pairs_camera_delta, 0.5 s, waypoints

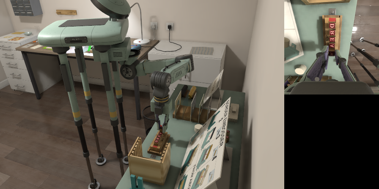R 93 151 1087, 6 87 50, -92 -15 36, 18. Base. Camera 760, -6 -86 -50

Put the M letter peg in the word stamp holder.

position x=+2 y=+15 z=+8 rotation rx=-0.1 ry=+0.0 rz=+0.0 grip=-6 | base forward=+0 left=+0 turn_left=+0.0
